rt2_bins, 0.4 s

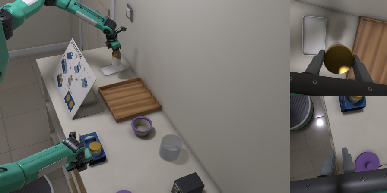R 565 -135 180, 5 29 -96, 81 55 21, 16. L 519 702 205, 21 17 -96, 62 -78 0, 58. Base. Camera 844 -870 1318, -5 74 -67, 98 16 10

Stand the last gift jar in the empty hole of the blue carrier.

0 128 128 128 128 128 128 218 150 41 167 128 128 85 143 128 128 128
